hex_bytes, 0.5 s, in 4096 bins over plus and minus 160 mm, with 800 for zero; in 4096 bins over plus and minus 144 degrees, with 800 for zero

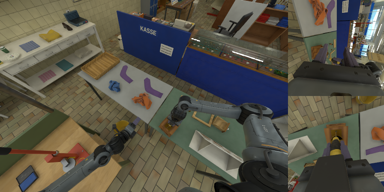R 224 779 225, 1 100 0, -76 1 65, 30. L -52 674 204, 47 47 75, 42 -86 28, 51. Base. Camera 1056, 0 85 53, 100 0 0

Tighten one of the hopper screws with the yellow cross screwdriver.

7FA7FE7FD7FB801491FF180080080080080080073B800800800
